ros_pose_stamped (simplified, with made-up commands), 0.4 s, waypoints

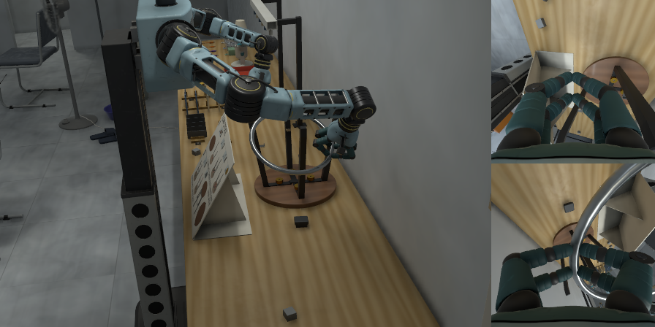R 473 -330 305, -21 47 -86, -90 24 35, 6, tips 18 -8 106, 19 14 107, -19 13 109, -19 -8 107. L 337 216 271, -27 -16 -95, 96 -7 -26, 0, tips 18 5 131, 19 -7 132, -19 -7 131, -19 5 131. Base. Camera 62 -1725 1025, 10 88 -46, 99 -14 -5
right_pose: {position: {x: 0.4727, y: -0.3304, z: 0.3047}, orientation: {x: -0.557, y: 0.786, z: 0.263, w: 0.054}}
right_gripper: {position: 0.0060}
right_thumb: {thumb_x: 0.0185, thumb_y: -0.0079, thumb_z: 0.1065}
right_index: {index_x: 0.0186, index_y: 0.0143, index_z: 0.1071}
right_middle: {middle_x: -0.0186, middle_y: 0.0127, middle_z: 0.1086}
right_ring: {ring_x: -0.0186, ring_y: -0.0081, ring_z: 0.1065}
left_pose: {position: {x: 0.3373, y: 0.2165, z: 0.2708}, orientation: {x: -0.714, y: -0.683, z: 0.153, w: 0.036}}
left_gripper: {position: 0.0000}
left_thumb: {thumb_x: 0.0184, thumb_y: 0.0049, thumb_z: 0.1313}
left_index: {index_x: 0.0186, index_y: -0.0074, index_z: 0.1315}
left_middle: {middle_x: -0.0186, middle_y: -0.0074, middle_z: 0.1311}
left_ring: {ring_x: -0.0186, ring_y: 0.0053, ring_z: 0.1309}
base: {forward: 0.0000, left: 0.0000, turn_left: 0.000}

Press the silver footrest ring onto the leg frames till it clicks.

right_pose: {position: {x: 0.4927, y: -0.2335, z: 0.3394}, orientation: {x: -0.450, y: 0.869, z: 0.202, w: -0.034}}
right_gripper: {position: 0.0000}
right_thumb: {thumb_x: 0.0185, thumb_y: 0.0072, thumb_z: 0.0918}
right_index: {index_x: 0.0186, index_y: -0.0084, index_z: 0.0814}
right_middle: {middle_x: -0.0186, middle_y: -0.0122, middle_z: 0.0742}
right_ring: {ring_x: -0.0186, ring_y: 0.0140, ring_z: 0.0824}
left_pose: {position: {x: 0.3194, y: 0.2120, z: 0.2659}, orientation: {x: -0.880, y: -0.475, z: 0.030, w: 0.008}}
left_thumb: {thumb_x: 0.0184, thumb_y: 0.0014, thumb_z: 0.1294}
left_index: {index_x: 0.0186, index_y: -0.0010, index_z: 0.1289}
left_middle: {middle_x: -0.0186, middle_y: -0.0031, middle_z: 0.1294}
left_ring: {ring_x: -0.0186, ring_y: 0.0012, ring_z: 0.1293}
base: {forward: -0.0001, left: -0.0002, turn_left: 0.000}
